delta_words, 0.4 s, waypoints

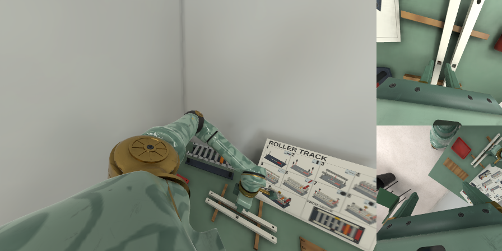R 362 87 -140, 0 100 0, -31 0 95, 110. L 229 591 284, 0 100 0, -53 0 -85, 28. Base. Head 72 32. Camera 1443, 0 53 85, 100 0 0

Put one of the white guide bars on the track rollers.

R right 0 L down 21 away 1 tipaway 0 B500500500 E500500
